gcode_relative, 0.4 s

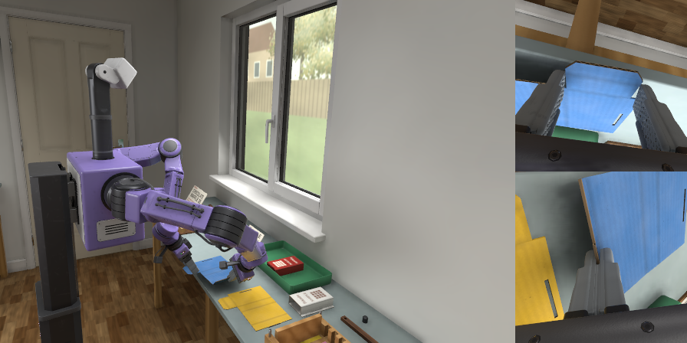R 446 -182 813, -1 66 -75, 0 75 66, 2. L 347 -24 814, 49 1 -87, 0 100 0, 69. Base. Camera -163 -1161 1486, 57 79 -22, 82 -58 4

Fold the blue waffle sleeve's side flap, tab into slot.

T1 G91 G1 X0.5 Y5.3 Z-5.0 A-15.9 B-0.1 C0.4 S0.0
T2 G91 G1 X-0.3 Y0.2 Z-9.8 A0.0 B-0.3 C0.0 S65.7
